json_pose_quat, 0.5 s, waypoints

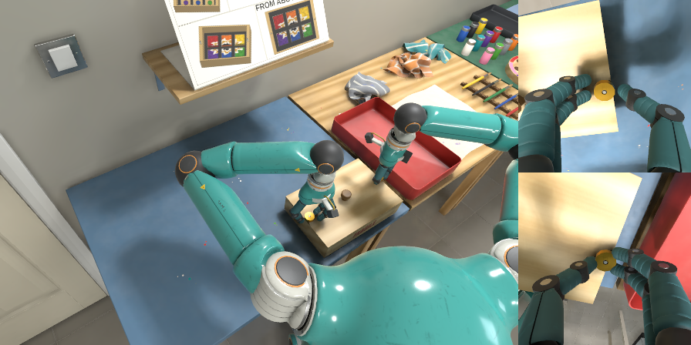R 452 -105 80, 3 -1 -100, 76 -65 3, 15, tips 0 -17 145, 12 17 146, -12 14 146. L 330 122 81, -1 0 -100, -27 96 0, 33, tips 0 25 145, 12 -24 147, -12 -25 147. Base. Camera -139 320 862, 62 -8 -78, -8 -100 3
{"right": {"position": [0.452, -0.105, 0.080], "rotation": [0.011, 0.909, 0.417, 0.011], "gripper": 0.015, "thumb": [0.000, -0.017, 0.145], "index": [0.012, 0.017, 0.146], "middle": [-0.012, 0.014, 0.146]}, "left": {"position": [0.330, 0.122, 0.081], "rotation": [0.004, 0.139, -0.990, -0.001], "gripper": 0.033, "thumb": [0.000, 0.025, 0.145], "index": [0.012, -0.024, 0.147], "middle": [-0.012, -0.025, 0.147]}, "base": [0.000, 0.000, 0.000]}

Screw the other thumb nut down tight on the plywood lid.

{"right": {"position": [0.452, -0.106, 0.076], "rotation": [0.011, 0.911, 0.413, 0.011], "gripper": 0.000, "thumb": [0.000, 0.003, 0.137], "index": [0.012, -0.004, 0.136], "middle": [-0.012, -0.003, 0.139]}, "left": {"position": [0.331, 0.122, 0.081], "rotation": [0.004, 0.520, -0.854, -0.001], "thumb": [0.000, 0.026, 0.145]}}
